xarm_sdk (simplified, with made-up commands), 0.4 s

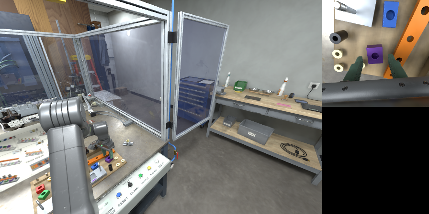R 572 -280 59, 1 0 -100, 95 30 1, 52. Base. Camera -106 -70 707, 61 -67 -42, -74 -67 0
arm.set_servo_cartesian([571.5, -280.0, 59.0, 179.7, 0.0, 107.4])
arm.set_gripper_position(402)
base.move(0.0, 0.0, 0.0)

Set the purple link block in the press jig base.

arm.set_servo_cartesian([571.3, -279.4, 41.2, 179.7, 0.0, 107.4])
base.move(0.0, -0.1, 0.0)
